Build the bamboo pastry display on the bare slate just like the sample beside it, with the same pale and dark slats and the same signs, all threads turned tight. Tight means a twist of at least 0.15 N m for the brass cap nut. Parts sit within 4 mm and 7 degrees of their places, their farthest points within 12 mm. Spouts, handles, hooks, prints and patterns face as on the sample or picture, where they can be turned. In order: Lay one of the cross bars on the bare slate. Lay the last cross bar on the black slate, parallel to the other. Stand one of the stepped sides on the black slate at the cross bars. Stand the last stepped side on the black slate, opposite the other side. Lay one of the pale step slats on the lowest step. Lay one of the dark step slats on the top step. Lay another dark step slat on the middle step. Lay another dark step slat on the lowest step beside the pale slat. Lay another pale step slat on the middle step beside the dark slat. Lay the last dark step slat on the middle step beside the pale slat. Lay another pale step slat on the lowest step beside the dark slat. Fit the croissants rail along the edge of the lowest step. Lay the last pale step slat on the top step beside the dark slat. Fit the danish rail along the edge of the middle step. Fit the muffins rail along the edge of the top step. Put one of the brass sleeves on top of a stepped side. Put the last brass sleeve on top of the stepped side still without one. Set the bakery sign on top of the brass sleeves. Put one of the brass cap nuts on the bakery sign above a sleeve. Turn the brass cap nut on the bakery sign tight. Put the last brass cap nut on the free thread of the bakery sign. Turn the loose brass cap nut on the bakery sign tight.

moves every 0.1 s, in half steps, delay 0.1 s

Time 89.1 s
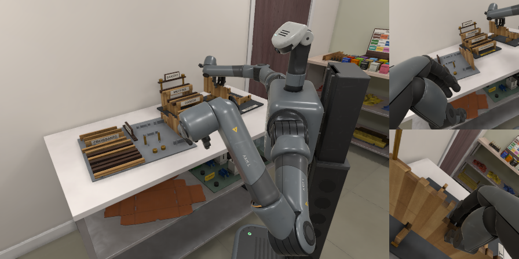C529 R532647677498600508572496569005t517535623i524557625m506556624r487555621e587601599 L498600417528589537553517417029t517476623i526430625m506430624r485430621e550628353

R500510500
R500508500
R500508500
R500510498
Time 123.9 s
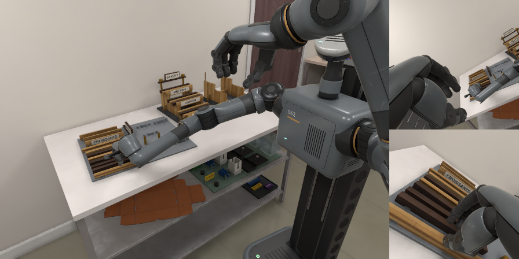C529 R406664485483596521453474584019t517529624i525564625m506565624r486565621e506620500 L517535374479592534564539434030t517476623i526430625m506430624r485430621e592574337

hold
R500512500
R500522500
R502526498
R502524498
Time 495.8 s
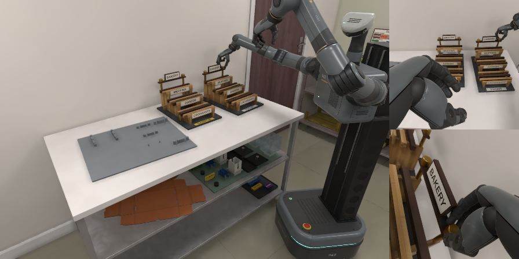C529 R546626728497600499401497512014t518532623i525562624m506563624r487540564e635597669 L574549540537585538582490444030t517476623i526430625m506430624r485430621e619566454

hold
Rm500482492r500500497
hold
Rt502519494i499490497m500490497r500500499
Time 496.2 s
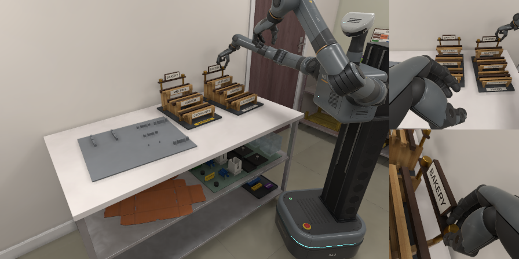C529 R546626728497600499401497512014t517532623i525561624m506563624r487540560e635597669 L574549540537585538582490443030t517476623i526430625m506430624r485430621e619566454

Rt500500499i500499500m500499500r500500502
Rt500499500i500501500m500501500r500500502
Rt500499500i500501500m500502500
Rt500499500i500502500
Rt500498500i500503500m500503500
R500500500t500495500i500505500m500505500r500500502
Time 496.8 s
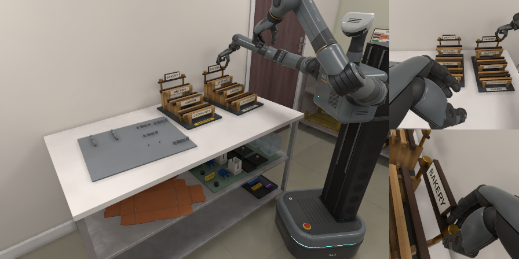C529 R546626729497600499401497512020t518529623i525564625m506566625r487540561e635597669 L574549540537585538582490443030t517476623i526430625m506430624r485430621e619566454

Ri501506500r500500504
Rt499498500m500501500r500500504
Ri500502500r500500503
hold
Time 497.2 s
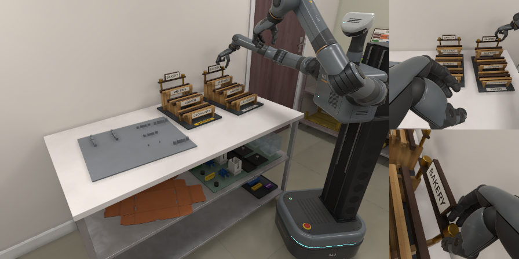C529 R546626729497600499401497512029t517525623i526569625m506570625r487540564e635597669 L574549540537585538582490443030t517476623i526430625m506430624r485430621e619566454

R500498502500502500500i500498500r500500501
hold
R500500502500500500500
R502500500500498500500t500504500i500496500m500495500
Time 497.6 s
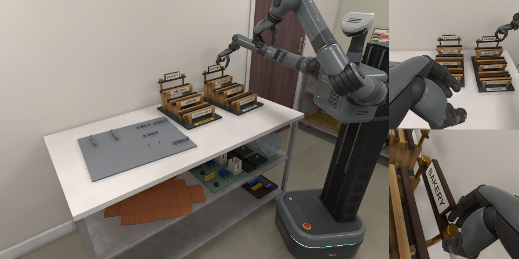C529 R546626729497600499401497513028t517525623i526569625m506569625r487540566e635597669 L574549540537585538582490444030t517476623i526430625m506430624r485430621e619566454

Ri500495500
Rt500504500m500495500
Rt500503500i500495500m500495500
Rt500503500i500500499m500499500
R500500500t501506499i500496499m500497499
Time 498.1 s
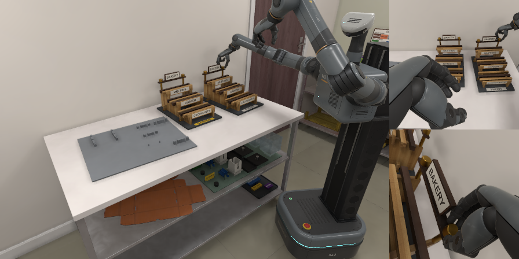C529 R546626729497600499401497512019t517529623i525565625m506564625r487540566e635597669 L574549540537585538582490444030t517476623i526430625m506430624r485430621e619566454

Rt502521493i499489496m500490495r500500498
Rt504533485i499482494m500483492r500500497
Rt505536483i498481493m500482491
Ri498480493m500482491r500500497
Rr500500497
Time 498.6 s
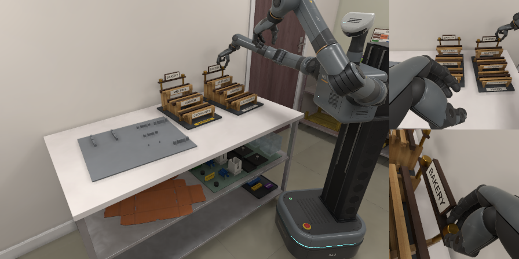C529 R546626729497600499401497512015t516532623i525563624m506562624r487540564e634597669 L574549540537585538582490444030t517476623i526430625m506430624r485430621e619566454

hold
Rt506535483r500500497
R500500500500506500500
R500500500500520500500
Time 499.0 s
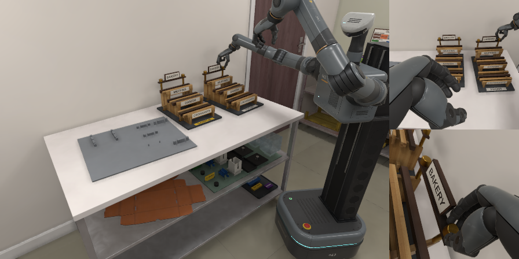C529 R546626729497600499401497512014t516532623i525563625m506562624r487540560e634597669 L574549540537585538582490443030t517476623i526430625m506430624r485430621e619566454

R500500500500528500500r500501498
R500500500500528500500
R500500500500528500500
R502500500500528500500m500481491r500501499
